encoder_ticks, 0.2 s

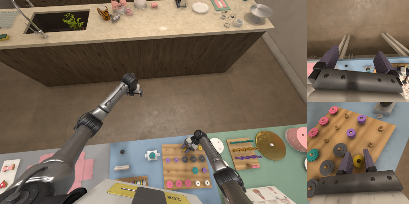R joints 5 24 -34 53 72 -91 36, 211 -244 59, -64 53 -55, 64 77 0, 31. L joints 32 21 -38 79 34 -94 30, 543 202 273, 0 0 -100, 0 -100 0, 94. Torso joints 679. Base. Camera 215 8 1002, 36 5 -93, 15 -99 0
2110,2319,1662,2649,2871,1016,2460,31,2411,2282,1619,2943,2436,975,2385,94,679,0,0,2048

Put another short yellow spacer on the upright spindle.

2058,2351,1675,2808,2876,998,2559,27,2411,2282,1619,2943,2436,974,2385,94,679,0,0,2048
